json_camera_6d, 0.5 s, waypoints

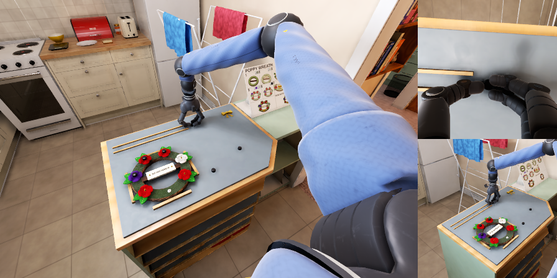R -102 -84 1070, 0 73 68, 88 -32 35, 7, tips 0 -17 158, 15 13 160, -15 13 160. Base. Camera 682, 0 -73 -68
{"arm": {"position": [-0.102, -0.084, 1.070], "rotation": [-0.473, -0.601, 0.644, 0.881, -0.321, 0.348], "gripper": 0.007, "thumb": [0.000, -0.017, 0.158], "index": [0.015, 0.013, 0.160], "middle": [-0.015, 0.013, 0.160]}, "base": [0.000, 0.000, 0.000]}

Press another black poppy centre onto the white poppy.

{"arm": {"position": [-0.103, -0.081, 1.073], "rotation": [-0.474, -0.601, 0.644, 0.881, -0.322, 0.348], "gripper": 0.018, "thumb": [0.000, -0.021, 0.158], "index": [0.015, 0.020, 0.160], "middle": [-0.015, 0.020, 0.160]}, "base": [0.000, 0.000, 0.000]}
